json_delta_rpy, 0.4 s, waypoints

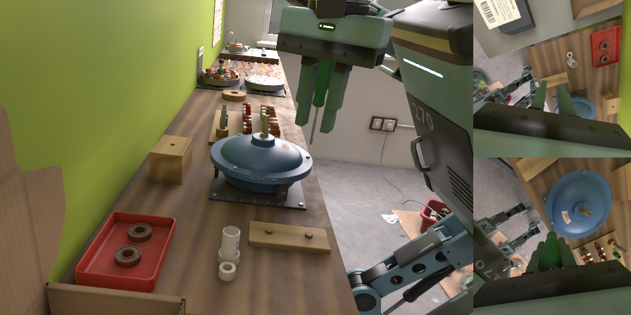R 338 -36 241, -1 0 -100, 97 -26 -1, 27. L 399 268 258, 1 -1 -100, 87 -50 1, 22. Base. Camera 484 689 387, 1 -91 -42, -99 -5 9

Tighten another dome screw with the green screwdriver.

{"right": {"position": {"x": 1.0, "y": 0.2, "z": -0.3}, "rotation": {"roll": 0.1, "pitch": -0.1, "yaw": 50.6}, "grip": 0.00}, "left": {"position": {"x": 0.1, "y": 0.1, "z": 0.1}}}
